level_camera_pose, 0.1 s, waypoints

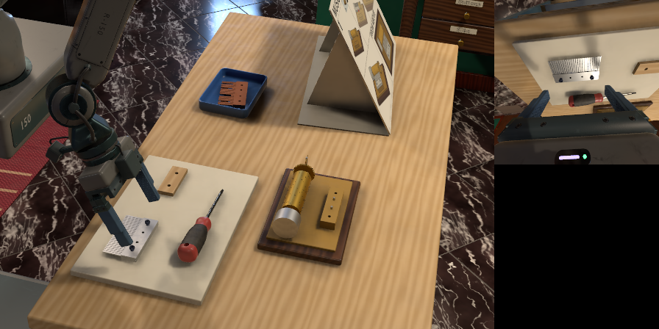R -145 830 1006, 43 89 -12, 27 0 96, 108. Base. Camera 898, 2 58 81, 100 -4 0
R464708501543589488527500596108 B500500500

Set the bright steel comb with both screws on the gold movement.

R464710501543589487527500596109
